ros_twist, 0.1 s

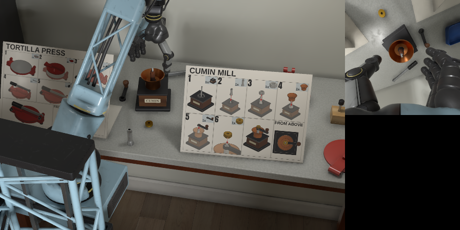R 699 -1 193, 3 6 -100, 32 94 7, 114, tips 0 -69 176, 30 68 178, 0 69 179, -30 67 179. Camera -782 -582 1237, 73 25 -63, 32 -95 0

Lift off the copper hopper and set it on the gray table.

twist: {linear: {x: 0.000, y: 0.000, z: 0.000}, angular: {x: 0.00, y: 0.00, z: 0.00}}
gripper: {position: 0.136}
thumb: {thumb_x: 0.000, thumb_y: -0.045, thumb_z: 0.000}
index: {index_x: 0.000, index_y: 0.035, index_z: 0.000}
middle: {middle_x: 0.000, middle_y: 0.035, middle_z: 0.000}
ring: {ring_x: 0.000, ring_y: 0.037, ring_z: 0.001}
